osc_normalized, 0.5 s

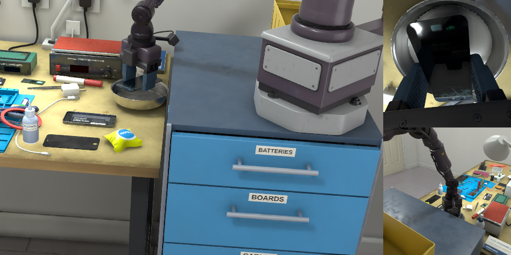R 454 88 66, 5 -3 -100, -99 -10 -5, 57. Camera -682 1095 711, 61 -65 -45, -70 -71 8

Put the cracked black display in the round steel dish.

[-0.009, -0.012, -0.077, 0.000, 0.000, 0.000, -0.19]
